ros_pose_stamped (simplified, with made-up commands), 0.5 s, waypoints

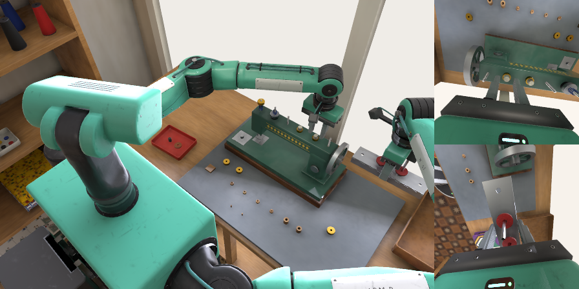R 637 -324 311, 0 0 -100, 100 1 0, 48. L 683 -85 254, 0 1 -100, -2 100 1, 30. Base. Camera -33 -382 1068, 44 47 -76, 68 -73 -6
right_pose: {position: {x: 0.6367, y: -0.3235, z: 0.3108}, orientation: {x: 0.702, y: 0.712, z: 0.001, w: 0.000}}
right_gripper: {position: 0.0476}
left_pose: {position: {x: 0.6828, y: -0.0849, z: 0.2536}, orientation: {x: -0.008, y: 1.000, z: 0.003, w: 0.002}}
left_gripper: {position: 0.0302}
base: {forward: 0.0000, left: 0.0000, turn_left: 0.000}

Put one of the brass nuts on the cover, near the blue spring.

right_pose: {position: {x: 0.6507, y: -0.2411, z: 0.3121}, orientation: {x: 0.702, y: 0.712, z: 0.000, w: 0.001}}
right_gripper: {position: 0.0375}
left_pose: {position: {x: 0.6309, y: -0.0128, z: 0.2751}, orientation: {x: 0.023, y: 1.000, z: 0.001, w: -0.001}}
left_gripper: {position: 0.0402}
